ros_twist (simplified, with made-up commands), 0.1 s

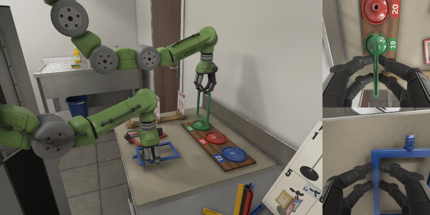R 354 162 34, 3 1 -100, -48 88 -1, 8, tips 18 -12 146, 18 11 146, -18 11 146, -18 -13 146. L 543 523 215, 0 0 -100, -87 -49 0, 3, tips 18 8 146, 18 -10 146, -18 -9 146, -18 10 146. Base. Camera 541 -463 541, -20 90 -40, 98 21 -2

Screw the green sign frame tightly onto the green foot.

right_twist: {linear: {x: 0.121, y: -0.034, z: 0.073}, angular: {x: 0.16, y: -0.93, z: -0.22}}
right_gripper: {position: 0.000}
right_thumb: {thumb_x: 0.000, thumb_y: 0.000, thumb_z: 0.000}
right_index: {index_x: 0.000, index_y: 0.000, index_z: 0.000}
right_middle: {middle_x: 0.000, middle_y: 0.000, middle_z: 0.000}
right_ring: {ring_x: 0.000, ring_y: 0.000, ring_z: 0.000}
left_twist: {linear: {x: -0.003, y: 0.001, z: -0.006}, angular: {x: 0.00, y: -0.01, z: -2.16}}
left_gripper: {position: 0.000}
left_thumb: {thumb_x: 0.000, thumb_y: 0.000, thumb_z: 0.000}
left_index: {index_x: 0.000, index_y: 0.000, index_z: 0.000}
left_middle: {middle_x: 0.000, middle_y: 0.000, middle_z: 0.000}
left_ring: {ring_x: 0.000, ring_y: 0.000, ring_z: 0.000}
cmd_vel: {linear: {x: 0.000, y: 0.000}, angular: {z: 0.00}}
